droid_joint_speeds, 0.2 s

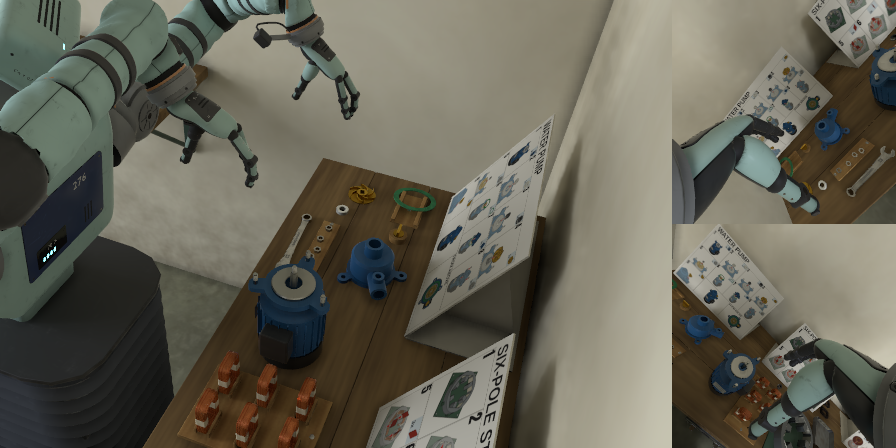R joints 144 40 -75 107 -115 114 -118, 339 55 369, 0 0 -100, 100 0 0, 81, tips 13 -10 103, 18 89 104, 3 90 105. L joints 7 101 39 119 135 -109 71, 379 369 302, -8 1 -100, -100 3 8, 81, tips 13 10 103, 18 -89 104, 3 -90 105. Torso joints 226. Base. Camera 693 -603 938, -20 72 -67, 94 33 8

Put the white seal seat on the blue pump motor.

[0.00, 0.00, 0.00, 0.00, 0.00, 0.00, 0.00, 0.00, 0.000, 0.000, 0.000, 0.000, 0.000, 0.000, 0.000, 0.000, 0.000, 1.17, 0.22, -1.44, 0.05, -0.27, 0.26, 0.13, 0.00, 0.000, 0.000, 0.000, 0.000, 0.000, 0.000, 0.000, 0.000, 0.000, 0.000, 0.000, 0.000, 0.00]
